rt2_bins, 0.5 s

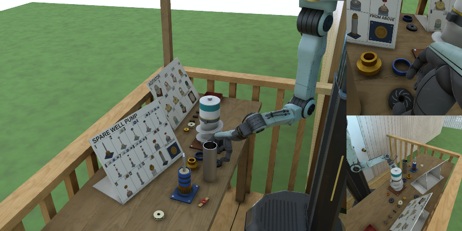R 439 265 41, 25 30 -92, 77 -64 0, 33, tips 21 20 133, 21 92 134, 8 52 90, -13 48 80. Base. Camera 261 1517 994, 25 -83 -50, -96 -26 -4

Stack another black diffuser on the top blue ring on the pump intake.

0 127 128 121 128 128 128 182 128 128 128 128 128 128 128 128 128 128 128 128 128 128 128
